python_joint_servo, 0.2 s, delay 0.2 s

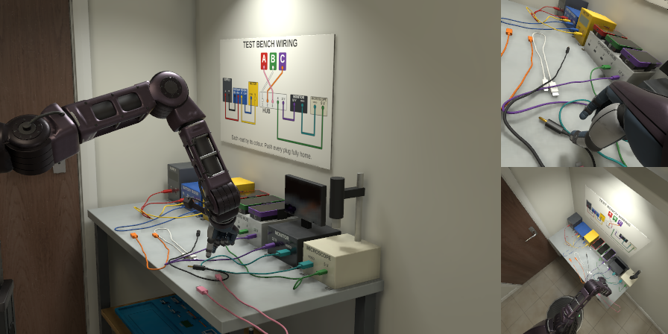R joints 133 58 114 99 -80 -62 -126, 218 -550 53, 17 26 -95, 85 -53 0, 11, tips 13 23 104, 12 56 106, 5 36 62, -8 34 56, -18 32 50. Torso joints 644. Base. Camera -1114 -300 523, 95 -25 -19, -25 -97 0
arm.servo_j([2.315, 1.015, 1.995, 1.733, -1.398, -1.077, -2.191])
arm.gripper.move(0.011)
arm.move_thumb(0.013, 0.023, 0.104)
arm.move_index(0.012, 0.056, 0.106)
arm.move_middle(0.005, 0.036, 0.062)
arm.move_ring(-0.008, 0.034, 0.056)
arm.move_little(-0.018, 0.032, 0.050)
torso.move(0.644)
base.move(0.000, 0.000, 0.000)

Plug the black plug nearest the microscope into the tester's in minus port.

arm.servo_j([2.298, 1.010, 2.101, 1.816, -1.318, -1.002, -2.301])
arm.gripper.move(0.008)
arm.move_thumb(0.013, 0.025, 0.104)
arm.move_index(0.012, 0.054, 0.105)
arm.move_middle(0.005, 0.037, 0.063)
arm.move_little(-0.018, 0.032, 0.051)
